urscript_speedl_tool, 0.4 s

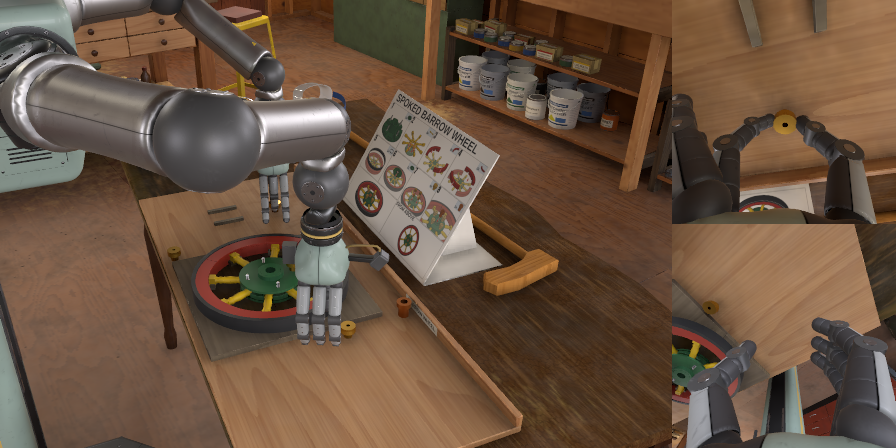R -22 660 867, 0 100 0, -10 0 -99, 64, tips 0 -42 145, 23 40 146, 0 40 146, -23 40 147. L -151 789 1493, 0 100 1, -12 -1 99, 21, tips 0 22 144, 23 -98 133, 0 -17 146, -23 -97 134. Base. Camera 1587, 0 49 87, 100 0 0

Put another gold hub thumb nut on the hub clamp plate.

speedl(in_tool([0.000, 0.000, 0.000, 0.00, 0.00, 0.00]), a=5) # right
rq_move(125) # right
set_thumb([0.000, 0.000, 0.000]) # right
set_index([0.000, 0.000, 0.000]) # right
set_middle([0.000, 0.000, 0.000]) # right
set_ring([0.000, 0.000, 0.000]) # right
speedl(in_tool([0.002, -0.004, -0.085, 0.00, 0.00, 0.00]), a=5) # left
rq_move(242) # left
set_thumb([0.000, -0.005, -0.001]) # left
set_index([0.000, 0.016, 0.010]) # left
set_middle([0.000, 0.000, 0.000]) # left
set_ring([0.000, 0.016, 0.012]) # left
set_base([0.000, 0.000, 0.000])
